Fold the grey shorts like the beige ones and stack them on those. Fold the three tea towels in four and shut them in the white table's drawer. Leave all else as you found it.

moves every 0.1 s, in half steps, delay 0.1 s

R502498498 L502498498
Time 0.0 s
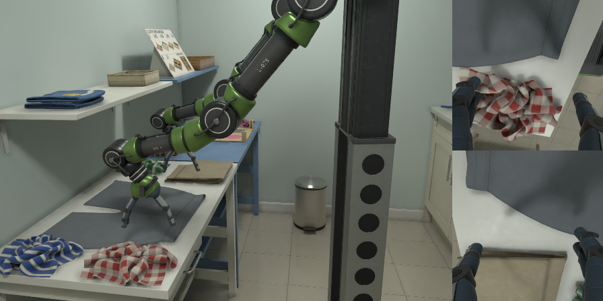C516 R446639661500600500400500504126t500425646i512574647m488574647e503552631 L435639530500600500600500496126t500575645i512426647m488426647e497554511

R500494502498498502500 L502500498504500502500
R498486508494494508500 L502502498510502506500
R495476518490486514500 L502502496520502509500
R495466528489480518500 L502500496528504515500
R495456534487474522500 L502498494535504519500
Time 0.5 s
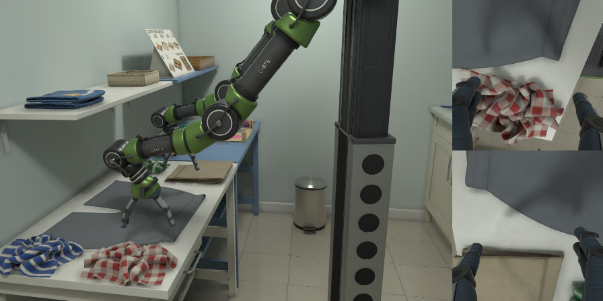C516 R444637663495600496400495500126t500425646i512574647m488574647e506554632 L435640530497600507600504495126t500575645i512426647m488426647e501557508

R499450536487472524500 L504494494537506523500
R503446536487472524500 L504486492535506525500
R507446536489470524500 L508480494535508525500
R513444536493470522500 L510474494533508527500
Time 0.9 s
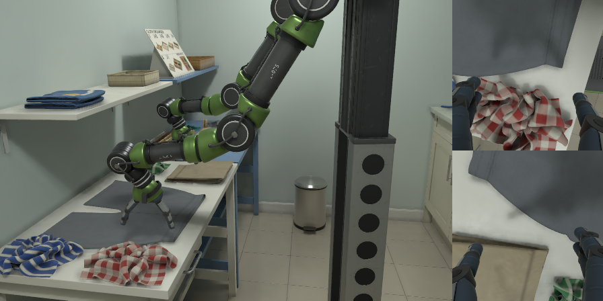C516 R444629669483598486403481485126t500425646i512574647m488574647e512557633 L435638530485595527598518494126t500575645i512426647m488426647e511563503

R519442535495468522500 L512470492533508527500
R525438535497468522500 L514464492531508529500
R531438533499466520500 L516456492531510531500
R537436531501466518500 L520450489529510533500
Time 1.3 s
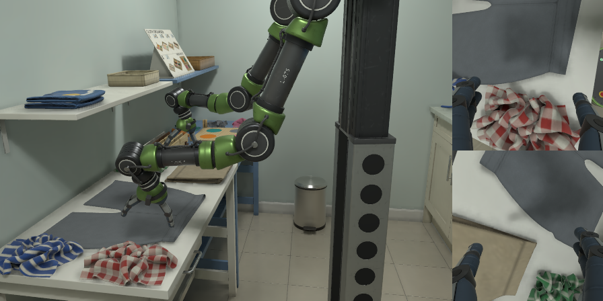C516 R446619676474594479411468468126t500425646i512574647m488574647e519561634 L436633530472585545594534494126t500575645i512426647m488426647e523568499

R541436529501466518500 L524446489527510533500
R547436529502466516500 L528440489525510533500
R551436526504466516500 L530436491523510535500
R557436524506466514500 L532430491523510537500
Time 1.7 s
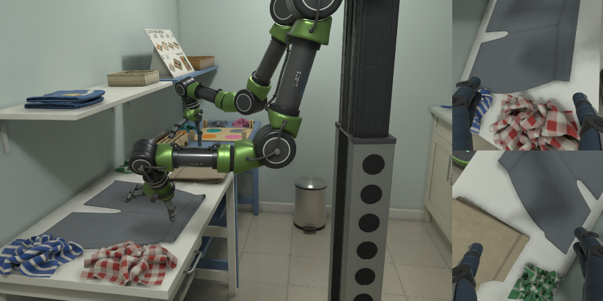C516 R453609681469591473423459451126t500425646i512574647m488574647e525564634 L440623528460570560585553495126t500575645i512426647m488426647e535572497

R561436522508466512500 L536426491521510537500
R565436520510466510500 L540422491519510537500
R569436518512466508500 L544420491517510538500
R572438514512466508500 L548416493515510540500
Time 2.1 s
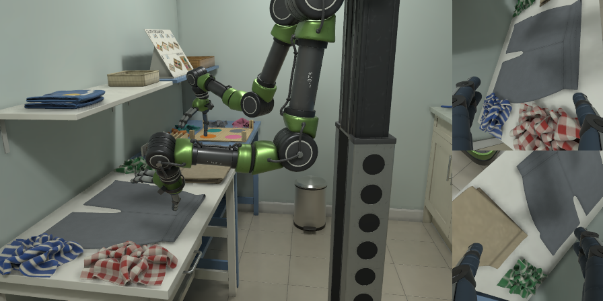C516 R463598685468590471438457435126t500425646i512574647m488574647e531566633 L445610527450552569571570498126t500575645i512426647m488426647e548573497

R574438512514466506500 L550412493515510540500
R570446510514470504500 L546418495513508538500
R558456506512476502500 L540430495511508530500
R540470503508484502500 L526452497507506522500
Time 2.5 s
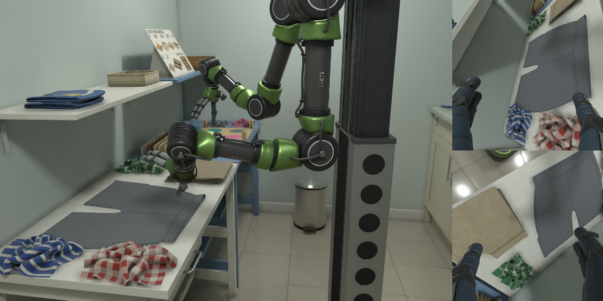C516 R475588687470592473453461421126t500425646i512574647m488574647e536568631 L453596527445535576554584501126t500575645i512426647m488426647e560573498

R522484499 L514474498
R508492500502496500500
hold
hold
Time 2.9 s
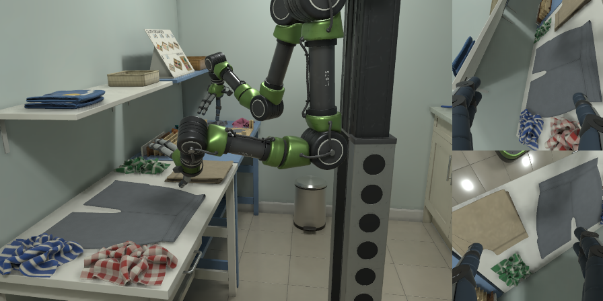C516 R479586688471592474457463417126t500425646i512574647m488574647e537568631 L455591527444529578548588501126t500575645i512426647m488426647e562573499

hold
hold
hold
R504498498 L504500498
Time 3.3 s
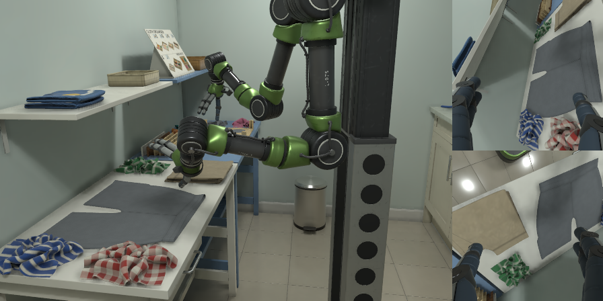C516 R479585688471592474457463417126t500425646i512574647m488574647e537568631 L455591527444529578548588501126t500575645i512426647m488426647e562573499

R504496496 L504500496
hold
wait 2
R514512504496500498500
R528528509494498496500
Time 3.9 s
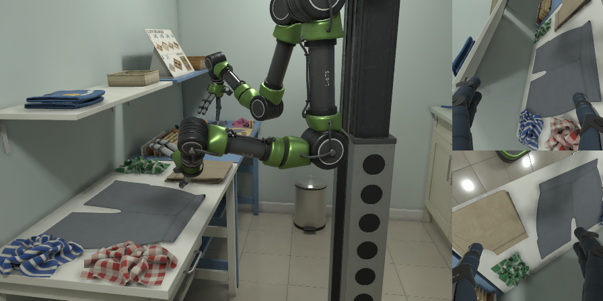C516 R479585687471592474457463417126t500425646i512574647m488574647e538568631 L456591526444529578548588501126t500575645i512426647m488426647e562573499

R547552517488496492500
R561568518486496490500
R573578518482496491500
R577580516482496491500
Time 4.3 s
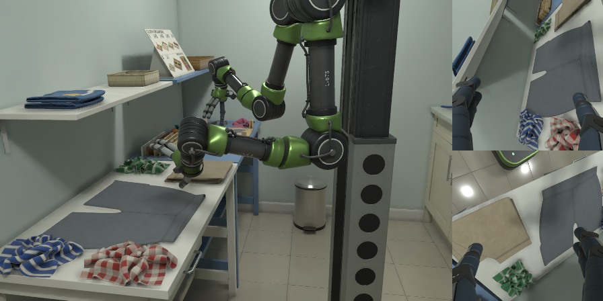C516 R486594690476591467457459419126t500425646i512574647m488574647e541569631 L456591526444529578548588501126t500575645i512426647m488426647e562573499

R580580510480496493500
R580580506480496493500
R582580500480496495500
R582578494480498495500
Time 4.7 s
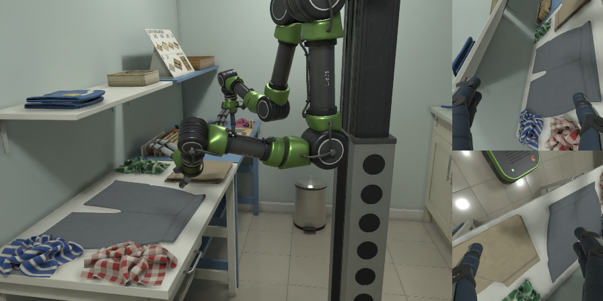C516 R500608692481587455457451424126t500425646i512574647m488574647e545570630 L456591526444529578548588501126t500575645i512426647m488426647e562573499

R582578488480498497500
R581576482480498499500
R581576478478498501500
R581576472478498501500
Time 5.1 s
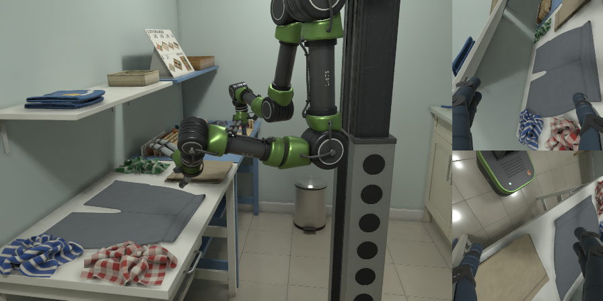C516 R513621690483581444457443430126t500425646i512574647m488574647e549571629 L456591526444529578548588501126t500575645i512426647m488426647e562573499

R579574466478498503500
R577572460478500505500
R575572454478500507500
R574570448480502507500
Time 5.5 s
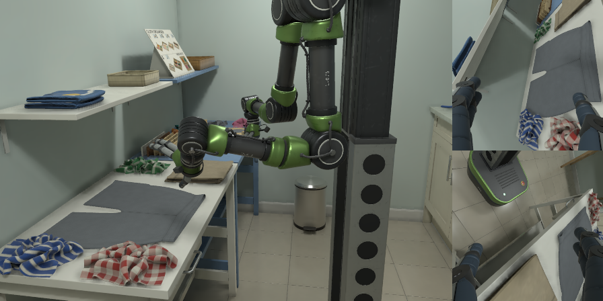C516 R527634684482572433459433438126t500425646i512574647m488574647e553571628 L455591526444529578548588501126t500575645i512426647m488426647e562573499

R572568440480502509500
R566564438480502509500
R554554442482502509500
R541542453486500506500
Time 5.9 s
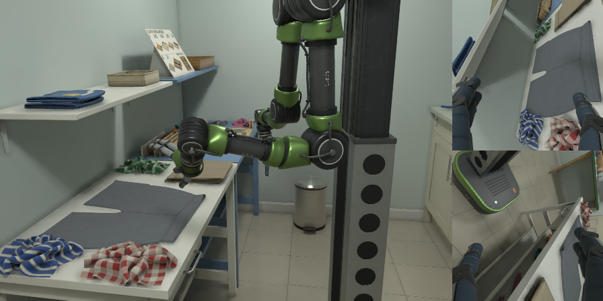C516 R538646674478562425462424448126t500425646i512574647m488574647e556572625 L456591526444529578548588501126t500575645i512426647m488426647e562573499

R525524471492500504500
R512512486
hold
hold
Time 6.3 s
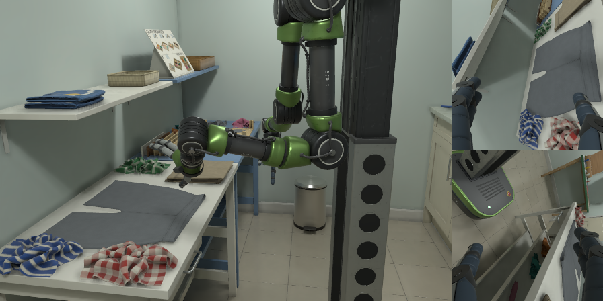C516 R542650670476558422464420452126t500425646i512574647m488574647e556572624 L456591526444529578548588501126t500575645i512426647m488426647e562573499

hold
hold
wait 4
R492498500506504500500
R484498498512510500500
